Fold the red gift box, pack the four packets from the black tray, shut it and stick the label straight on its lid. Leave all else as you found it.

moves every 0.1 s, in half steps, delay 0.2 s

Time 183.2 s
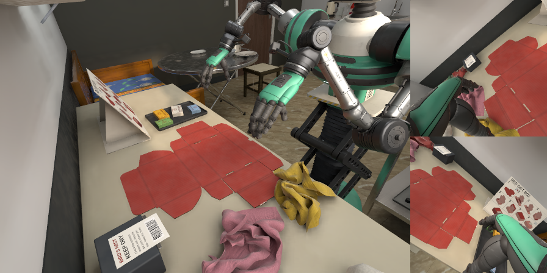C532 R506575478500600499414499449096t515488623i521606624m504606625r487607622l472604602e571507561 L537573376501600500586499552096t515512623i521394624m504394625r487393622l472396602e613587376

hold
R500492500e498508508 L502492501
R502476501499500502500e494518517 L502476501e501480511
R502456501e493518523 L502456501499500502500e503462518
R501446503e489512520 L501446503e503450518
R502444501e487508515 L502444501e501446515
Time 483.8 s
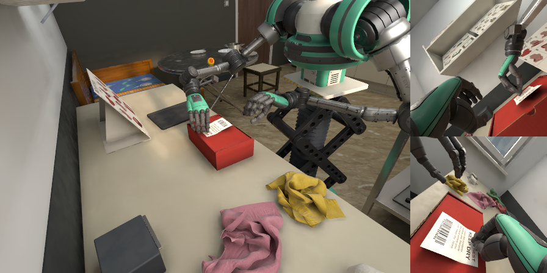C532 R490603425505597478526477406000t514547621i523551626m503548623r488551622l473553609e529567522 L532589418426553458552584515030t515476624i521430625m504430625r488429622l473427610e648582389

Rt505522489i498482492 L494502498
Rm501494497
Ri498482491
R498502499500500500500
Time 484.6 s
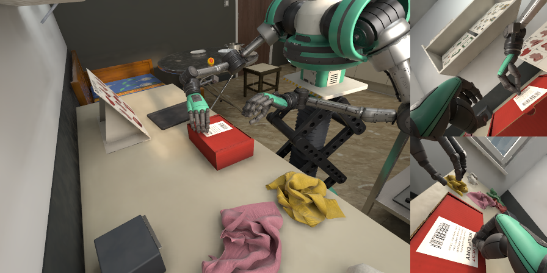C532 R490603426505598479526478406000t513549621i519552626m503549624r488551622l473553609e529567523 L531589418426553458552584515030t515476624i521430625m504430625r488429622l473427610e648582389

R551506522t500493501i500499500m500502501
R524512511t499494501
R510518503i500499500
R509522504t499496501m499502502
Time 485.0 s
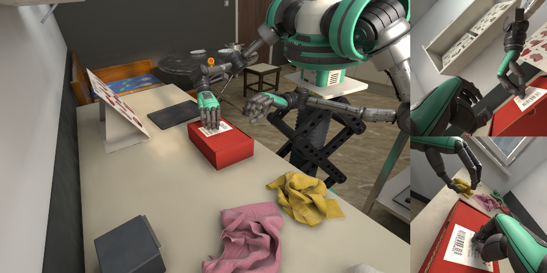C532 R500603430504598479526479406000t514546620i523552626m504548624r488551622l473553609e532570531 L531589418426553458552584515030t515476624i521430625m504430625r488429622l473427610e648582389

Rm499503502
R506520505502498497500
R510510507
R516498509m499504503
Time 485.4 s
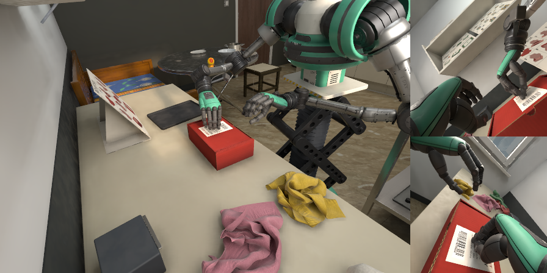C532 R501603430504598478526478406000t514544620i523551626m503548623r488551622l473553609e533571533 L531589418426553458552584515030t515476624i521430625m504430625r488429622l473427610e648582389

R532494517t500496501i500501500
R546496522
R537504521t501498500m501500500
R520512510t501500500
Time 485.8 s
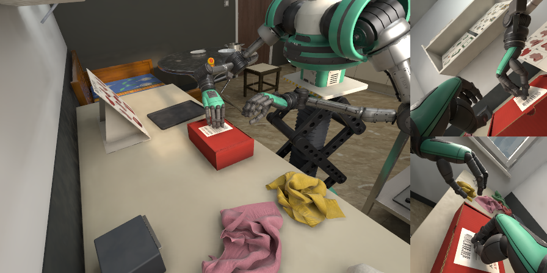C532 R505603432505598480526479406000t513542621i523550626m503551626r488551622l473553609e534572535 L531589418426553458552584515030t515476624i521430625m504430625r488429622l473427610e648582389

R508516503i501503501m501499499
R506522502501500498500
Rt502505499i500499500m500498500
R505520504t503517494i499492496m500495498
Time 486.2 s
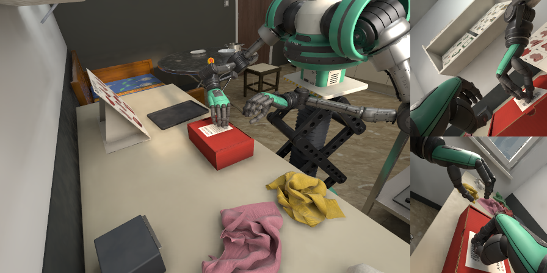C532 R510603435505598479526478406000t513541621i522549625m503550625r488551622l473553609e536573539 L531589418426553458552584515030t515476624i521430625m504430625r488429622l473427610e648582389

Rt505526488i498486493m501492497
Rt505525488i497486493
Rt506522489
Rt508523489i503484493
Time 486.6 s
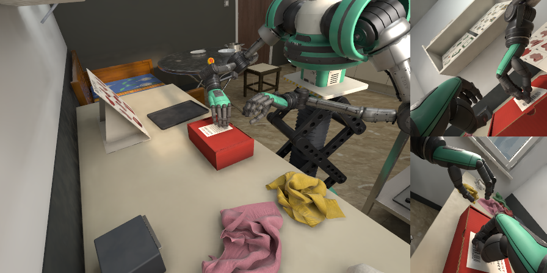C532 R510603435505598478526478406000t512547620i520549625m503550624r488551622l473553609e537573540 L531589418426553458552584515030t515476624i521430625m504430625r488429622l473427610e648582389

R499514504i503484493r500501500 L498500496t500504500i500497500m500497500r500497500l500497500
R495480516504506498500t506510496i503494497m501500499r499508501l498507502 L498498473t500509500i500492500m500491500r500492500l500492500
R487444533501512498500t504485503i503511500m499516502r499521501l498515502 L497496448t500510500i500490500m500490500r500491500l500491499
R472430559498522499500t502467504i502527501m500525501r500524501l499523501 L499492436
R464448586498530499500t502465504i502528501m500524500r501516499e515470582 L500492437
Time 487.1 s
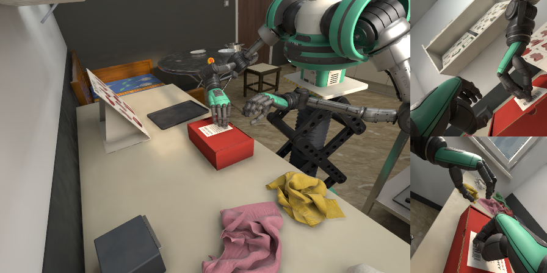C532 R510603435505598479526478406000t511548620i518550625m503551625r488551622l473553609e537573541 L531589417426553458552584515034t514478624i521428625m504429625r488427622l473425610e648581388

R459464602498536499500t501478501i501519500m501515499r501509499l500514498 L500494437r500499500
R458470604498536499500r500506499l501508499 L500494437
R457472603498536499500m501502500 L499494436
R458470601498536499500t501500500i499500499 L500494434
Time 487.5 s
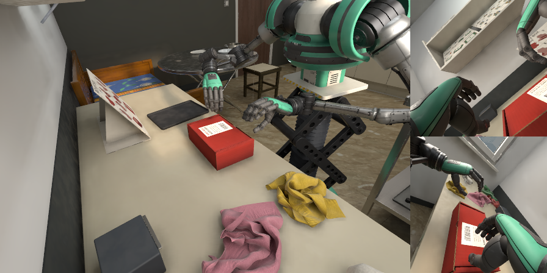C532 R503591452501597477505477403048t514515624i522579626m503578625r488576622l471578610e540567557 L531588403426553459552584515052t514486624i521420625m504420625r488420622l473417609e650574377

R458470601498536499500 L500496434
R461472594498534499500 L501494440
R475482562500522500500 L499496462
hold
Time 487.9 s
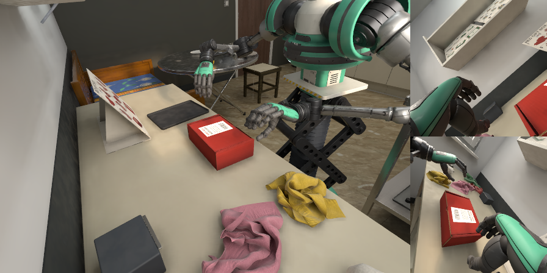C532 R494584474495597476480476405052t515513624i521580625m504581625r488581622l472583610e549558574 L531587389426553459552584515052t514487624i521419625m504420625r488420622l473417609e651565368

hold
hold
hold
hold
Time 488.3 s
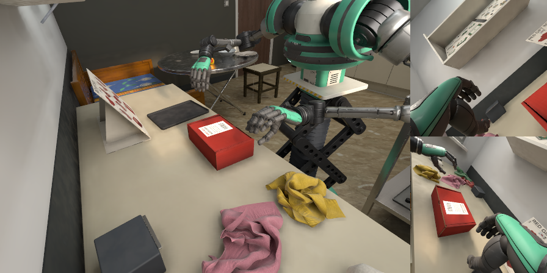C532 R491582482493597477470476408052t515514624i521580625m504580625r488581622l472583610e552554579 L531586384426553458552584515052t514487624i521419625m504420625r488420622l473417609e651561365

L504498501
L504498501
hold
hold
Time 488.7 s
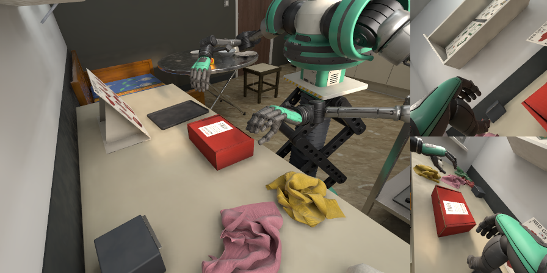C532 R491582482493597477471476408052t515514624i521580625m504580625r488581622l472583610e552554579 L531586384426553458552584515052t514487624i521419625m504420625r488420622l473417609e651561365

hold
hold
hold
hold
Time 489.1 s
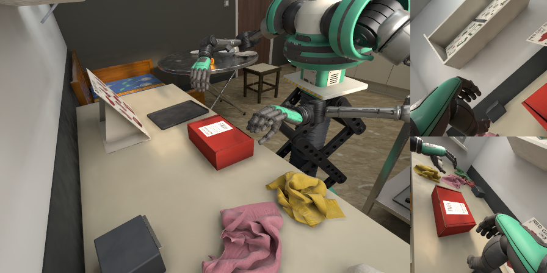C532 R491582482493597477471476408052t515514624i521580625m504580625r488581622l472583610e552554579 L531586384426553458552584515052t514487624i521419625m504420625r488420622l473417609e651561365

hold
hold
hold
hold
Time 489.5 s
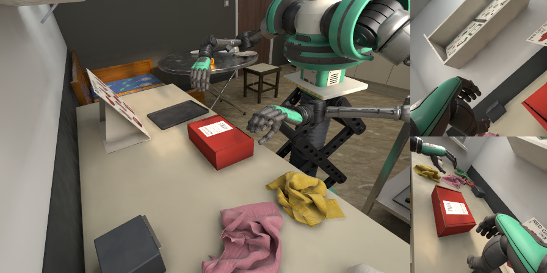C532 R491582481493597477471476408052t515514624i521580625m504580625r488581622l472583610e552554579 L531586384426553458552584515052t514487624i521419625m504420625r488420622l473417609e651561365

done
